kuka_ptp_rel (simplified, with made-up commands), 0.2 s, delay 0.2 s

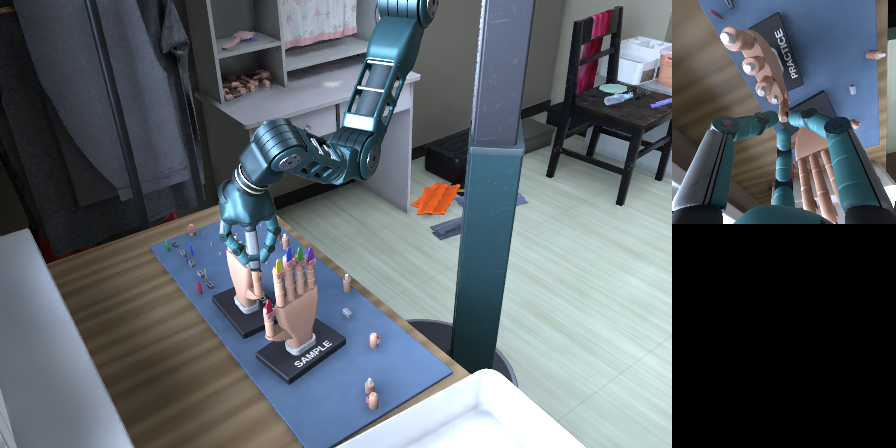R joints -72 41 84 -42 -109 -121, 299 453 169, 1 0 -100, -99 12 0, 15, tips 0 -17 151, 13 8 151, -14 8 151. Torso joints 683. Base. Camera -41 1267 783, 19 -82 -53, -98 -20 -4

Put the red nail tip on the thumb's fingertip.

PTP_REL {A1 4.52, A2 1.30, A3 -4.00, A4 5.12, A5 7.70, A6 -5.79}
GRIP(20.7)
SET_thumb({thumb_x 0.0, thumb_y -0.9, thumb_z 0.2})
